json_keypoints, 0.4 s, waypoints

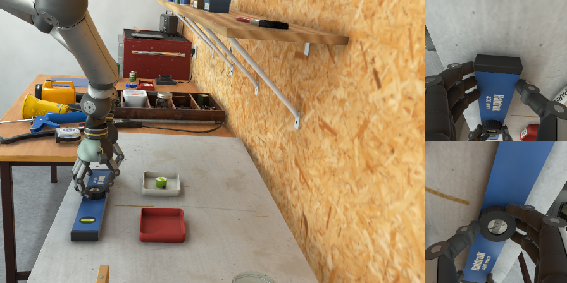R 429 -295 787, 0 1 -100, -100 -5 0, 47, tips 0 -31 144, 23 23 145, 0 34 147, -23 27 146. L 485 -131 771, -10 -27 -96, 94 -35 0, 54, tips 0 37 144, 23 -36 147, 0 -35 146, -23 -30 146. Base. Camera 147 -1470 1320, 45 84 -30, 89 -45 8
{"right": {"points": [428.9, -295.5, 907.3, 462.6, -293.1, 787.3, 395.3, -296.2, 787.3], "thumb": [0.0, -31.2, 144.3], "index": [23.0, 22.6, 144.8], "middle": [0.0, 33.8, 146.7], "ring": [-23.0, 27.0, 146.1]}, "left": {"points": [497.4, -98.8, 885.6, 519.8, -144.2, 770.7, 450.7, -118.5, 770.7], "thumb": [0.0, 36.6, 144.4], "index": [23.0, -36.1, 146.6], "middle": [0.0, -34.9, 146.5], "ring": [-23.0, -30.0, 145.7]}, "base": [0.0, 0.0, 0.000]}

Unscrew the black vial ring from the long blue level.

{"right": {"points": [427.1, -290.7, 907.5, 443.0, -268.6, 787.8, 412.9, -311.0, 787.3], "thumb": [0.0, -10.2, 138.3], "index": [23.0, 20.0, 144.0], "middle": [0.0, 15.7, 142.7], "ring": [-23.0, 17.9, 143.9]}, "left": {"points": [495.9, -101.5, 885.0, 512.0, -144.3, 770.2, 456.8, -123.7, 769.9], "thumb": [0.0, 8.7, 135.9], "index": [23.0, -17.9, 143.4], "middle": [0.0, -16.8, 142.5], "ring": [-23.0, -18.9, 143.3]}, "base": [0.0, -0.1, 0.000]}
